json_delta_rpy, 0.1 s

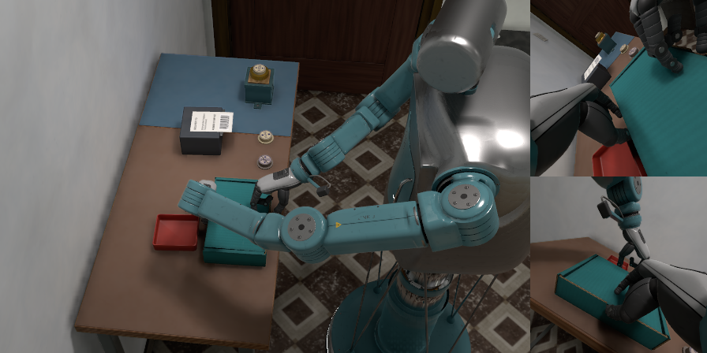R 441 19 912, 20 31 -93, 98 1 22, 14, tips 15 27 124, 15 68 126, 6 44 74. L 588 19 900, 11 0 -99, -5 100 0, 15, tips 16 -26 124, 15 -68 125, 6 -44 74. Base. Camera 349 962 2213, 6 -63 -77, -100 -9 0

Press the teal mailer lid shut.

{"right": {"position": {"x": -0.7, "y": -6.4, "z": 8.1}, "rotation": {"roll": -0.4, "pitch": -0.4, "yaw": 0.1}, "grip": 0.14, "index": {"index_x": 0.5, "index_y": -1.8, "index_z": -0.3}}, "left": {"position": {"x": -1.3, "y": 1.0, "z": 10.4}, "rotation": {"roll": 0.5, "pitch": -0.4, "yaw": 2.0}, "grip": 0.21}}
